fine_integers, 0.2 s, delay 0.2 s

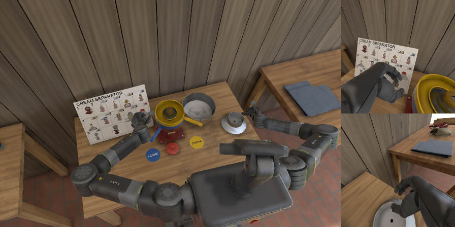R 507 -398 859, 55 32 -77, 37 -92 -12, 29, tips 15 25 124, 24 68 125, 6 69 125, -10 41 66, -21 39 60. L 520 231 990, 41 -49 -77, -77 -64 0, 21, tips 15 -29 124, 24 -64 125, 6 -64 125, -10 -41 66, -21 -39 59. Base. Camera -133 263 2040, 52 -14 -84, -23 -97 1
50701,-39816,85895,-27136,-4662,-9251,2905,1479,2474,12427,2373,6847,12519,637,6911,12524,-959,4052,6619,-2150,3889,5962,51954,23147,99003,24536,-11516,8898,2055,1460,-2871,12397,2370,-6409,12495,611,-6443,12510,-985,-4065,6610,-2112,-3945,5939,0,0,0

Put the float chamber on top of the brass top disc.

50941,-39618,84756,-27093,-4640,-9266,2037,1479,2974,12427,2373,6447,12519,637,6411,12524,-961,4060,6629,-2097,3895,6008,51993,23131,98966,24538,-11515,8892,2065,1462,-2813,12452,2368,-6415,12494,606,-6429,12517,-988,-4065,6544,-2086,-3949,5950,2,14,-2
